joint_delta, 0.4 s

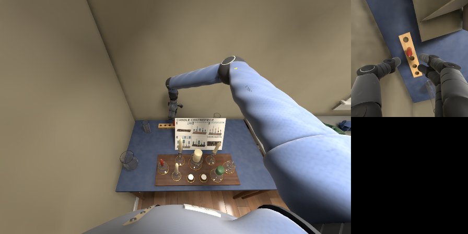R joints 89 6 -125 64 -58 14 -6, 898 6 170, -2 0 -100, -93 37 2, 44, tips 0 -34 176, 15 33 178, -15 33 178. Torso joints 909. Base. Camera 140 -4 984, 68 -1 -74, -1 -100 0

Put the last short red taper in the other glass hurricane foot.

R491500498494510489498499t500500500i500500500m500500500
